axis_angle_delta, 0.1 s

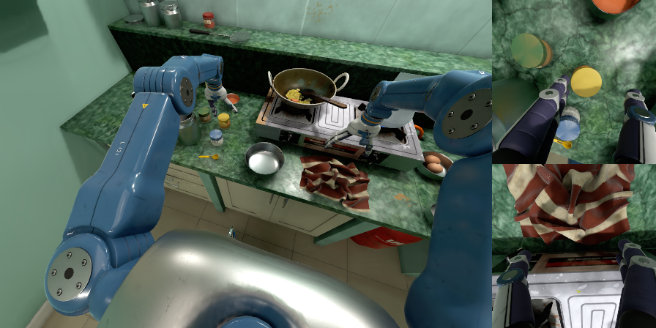R 659 -225 942, 0 0 -100, 0 100 0, 126, tips 0 -75 146, 12 74 147, -12 74 147. L 730 363 919, 12 10 -99, 35 -93 -5, 86, tips 0 88 139, 12 -15 157, -12 -15 157. Camera 145 22 1465, 51 18 -84, 32 -95 -1

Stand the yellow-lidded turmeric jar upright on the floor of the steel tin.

right position: 0.0 0.0 0.0; rotation: -0.06 -1.00 -0.01 0.1
left position: 0.1 0.1 -1.4; rotation: 0.00 -0.98 -0.22 0.2; gripper: 8.6; thumb: 0.0 0.1 0.0; index: 0.0 0.0 0.0; middle: 0.0 0.0 0.0
